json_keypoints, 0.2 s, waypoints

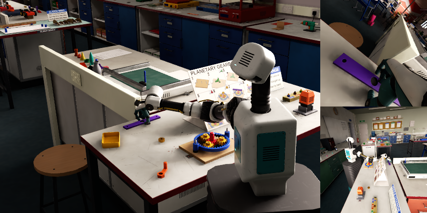R 421 -740 -4, 0 0 -100, 58 -82 0, 29, tips 16 16 107, 16 77 108, 7 43 74, -10 40 66, -21 39 59. Base. Camera 398 1182 885, -4 -92 -38, -100 5 -3
{"arm": {"points": [420.6, -739.8, 116.4, 406.4, -720.0, -3.6, 434.6, -760.0, -3.5], "thumb": [15.9, 16.2, 107.0], "index": [16.3, 77.1, 107.7], "middle": [6.5, 43.1, 73.9], "ring": [-9.9, 40.0, 65.9], "little": [-21.0, 39.0, 59.4]}, "base": [0.0, 0.0, 0.000]}

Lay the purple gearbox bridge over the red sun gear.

{"arm": {"points": [421.3, -739.5, 115.7, 409.6, -724.0, -4.4, 431.9, -755.9, -4.3], "thumb": [16.4, 23.2, 106.3], "index": [16.4, 68.9, 107.6], "middle": [6.5, 43.5, 73.6], "ring": [-10.0, 40.9, 65.0], "little": [-21.5, 39.2, 57.7]}, "base": [0.0, 0.2, 0.000]}
